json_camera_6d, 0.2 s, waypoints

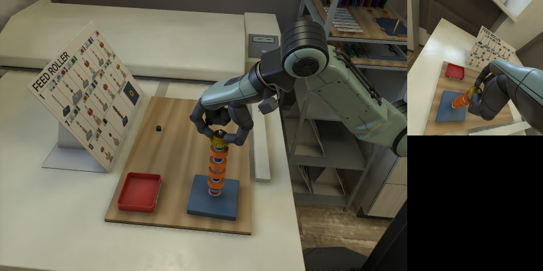R 33 8 694, -4 77 64, -86 -35 37, 11, tips 20 36 128, 24 77 131, 8 54 76, -14 51 68. Base. Camera 663, 3 -77 -64
{"arm": {"position": [0.033, 0.008, 0.694], "rotation": [-0.506, 0.532, -0.679, -0.861, -0.351, 0.367], "gripper": 0.011, "thumb": [0.020, 0.036, 0.128], "index": [0.024, 0.077, 0.131], "middle": [0.008, 0.054, 0.076], "ring": [-0.014, 0.051, 0.068]}, "base": [0.000, 0.000, 0.000]}

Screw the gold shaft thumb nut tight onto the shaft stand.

{"arm": {"position": [0.037, 0.007, 0.697], "rotation": [-0.513, 0.532, -0.674, -0.858, -0.352, 0.375], "gripper": 0.000, "thumb": [0.024, 0.048, 0.123], "index": [0.027, 0.062, 0.123], "middle": [0.008, 0.054, 0.076], "ring": [-0.014, 0.051, 0.067]}, "base": [0.000, 0.000, 0.000]}
